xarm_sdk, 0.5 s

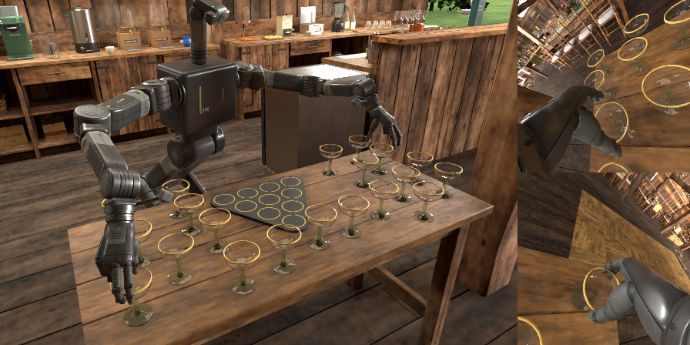R 535 -689 840, 0 0 -100, 71 -71 0, 78, tips 14 1 125, 24 95 125, 6 93 126, -10 40 61, -21 39 55. L 643 380 871, 0 0 -100, -100 0 0, 96, tips 15 12 123, 23 -106 124, 6 -106 125, -10 -40 66, -21 -39 60. Base. Camera 1185 -998 1423, -59 68 -43, 76 64 -2
right.set_servo_cartesian([534.6, -689.3, 839.8, 179.9, 0.2, 44.8])
right.set_gripper_position(688)
right.move_thumb(14.4, 1.0, 124.7)
right.move_index(24.4, 94.7, 125.3)
right.move_middle(5.9, 92.7, 125.6)
right.move_ring(-9.8, 40.1, 61.2)
right.move_little(-20.8, 39.3, 54.9)
left.set_servo_cartesian([643.3, 380.2, 871.0, 179.9, 0.0, -90.0])
left.set_gripper_position(850)
left.move_thumb(15.1, 12.3, 123.0)
left.move_index(23.2, -105.6, 124.3)
left.move_middle(5.9, -106.2, 125.3)
left.move_ring(-9.7, -40.4, 66.4)
left.move_little(-21.0, -38.7, 60.0)
base.move(0.0, 0.0, 0.0)

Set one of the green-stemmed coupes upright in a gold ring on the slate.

right.set_servo_cartesian([532.0, -676.0, 900.0, 180.1, -0.1, 53.7])
right.set_gripper_position(555)
right.move_thumb(18.4, 42.0, 120.1)
right.move_index(22.0, 68.9, 125.4)
right.move_middle(5.9, 73.8, 122.9)
right.move_ring(-9.8, 41.1, 57.4)
right.move_little(-21.2, 40.4, 52.3)
left.set_servo_cartesian([643.1, 380.4, 871.2, 179.9, -0.2, -90.0])
left.move_thumb(15.1, 12.0, 123.1)
left.move_index(22.6, -105.7, 124.2)
left.move_middle(5.5, -106.2, 125.3)
left.move_ring(-9.8, -40.5, 66.2)
left.move_little(-21.4, -38.9, 60.6)
